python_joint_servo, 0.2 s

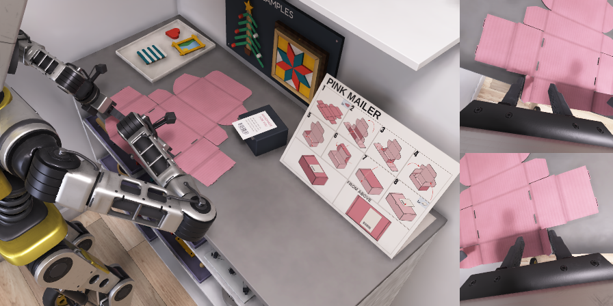R joints 52 46 -75 134 38 -87 82, 369 -115 75, 44 12 -89, 2 -99 -13, 51. L joints 56 42 -81 134 36 -91 92, 360 103 75, 45 -8 -89, 5 -99 12, 51. Torso joints 459. Base. Camera -92 -868 1090, 45 46 -77, 71 -70 -1
right.servo_j([0.904, 0.802, -1.307, 2.335, 0.657, -1.513, 1.427])
right.gripper.move(0.051)
left.servo_j([0.983, 0.734, -1.420, 2.347, 0.623, -1.584, 1.598])
left.gripper.move(0.051)
torso.move(0.459)
base.move(0.000, 0.000, 0.000)

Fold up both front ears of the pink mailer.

right.servo_j([0.861, 0.797, -1.274, 2.334, 0.671, -1.391, 1.450])
right.gripper.move(0.030)
left.servo_j([0.938, 0.738, -1.384, 2.346, 0.618, -1.451, 1.622])
left.gripper.move(0.030)
torso.move(0.457)
